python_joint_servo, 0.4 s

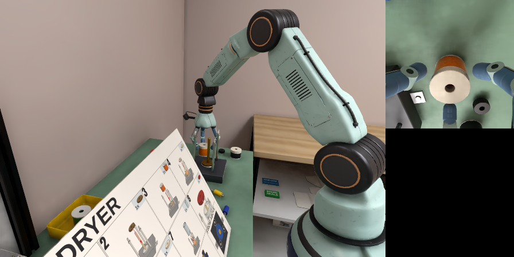R joints 39 26 96 8 50 85, 382 -325 48, 0 0 -100, -63 -78 0, 60, tips 0 -38 147, 33 19 147, -32 19 147. Torso joints 223. Base. Camera 203 543 448, 24 -91 -35, -96 -27 3
arm.servo_j([0.686, 0.462, 1.679, 0.139, 0.875, 1.481])
arm.gripper.move(0.060)
arm.move_thumb(0.000, -0.038, 0.147)
arm.move_index(0.033, 0.019, 0.147)
arm.move_middle(-0.032, 0.019, 0.147)
torso.move(0.223)
base.move(0.000, 0.000, 0.000)

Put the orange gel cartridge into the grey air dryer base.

arm.servo_j([0.684, 0.472, 1.684, 0.141, 0.859, 1.480])
arm.gripper.move(0.050)
arm.move_thumb(0.000, -0.033, 0.147)
arm.move_index(0.029, 0.017, 0.147)
arm.move_middle(-0.029, 0.017, 0.147)
